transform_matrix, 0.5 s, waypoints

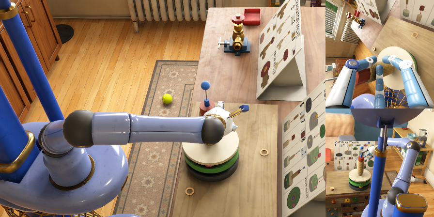R 518 214 255, -9 76 -65, 13 -64 -76, 15, tips 0 -16 147, 13 8 147, -14 8 147. Base. Camera 796 -711 1311, -32 62 -71, 93 33 -13
matrix: 0.987 0.133 -0.092 0.518 0.157 -0.636 0.756 0.214 0.042 -0.760 -0.648 0.255; gripper: 0.015; thumb: 0.000 -0.016 0.147; index: 0.013 0.008 0.147; middle: -0.014 0.008 0.147
base: 0.000 0.000 0.000

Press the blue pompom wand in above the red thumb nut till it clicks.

matrix: 0.941 0.248 -0.230 0.524 0.335 -0.599 0.727 0.223 0.043 -0.761 -0.647 0.256; gripper: 0.020; index: 0.014 0.008 0.146; middle: -0.022 0.004 0.148
